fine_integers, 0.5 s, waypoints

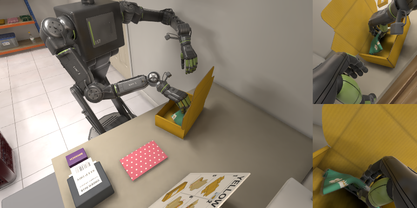R 614 38 872, 49 3 -87, 87 7 49, 10, tips 16 34 123, 21 60 125, 5 60 125, -12 58 121, -28 57 110. L 476 250 954, 7 -6 -100, -81 58 -10, 49, tips 15 -15 124, 21 -79 126, 4 -79 126, -13 -80 122, -28 -82 110. Base. Camera 872 -531 1460, -46 58 -67, 79 62 0
61440,3812,87218,18627,20132,5127,1047,1571,3428,12342,2112,5981,12490,450,5970,12510,-1217,5775,12064,-2757,5651,10961,47562,25014,95445,-14202,27592,-1407,4921,1499,-1492,12403,2090,-7903,12560,421,-7925,12557,-1264,-8035,12189,-2765,-8206,10965,0,0,0

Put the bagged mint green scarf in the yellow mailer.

59548,3620,84558,19847,21498,3002,59,1476,4333,12140,2090,5209,12262,457,5522,12324,-1178,5722,12047,-2757,5646,10962,47558,24954,95461,-14201,27591,-1404,5011,1468,-1540,12427,2091,-7876,12492,418,-7907,12553,-1261,-8038,12185,-2768,-8212,10965,-2,13,0
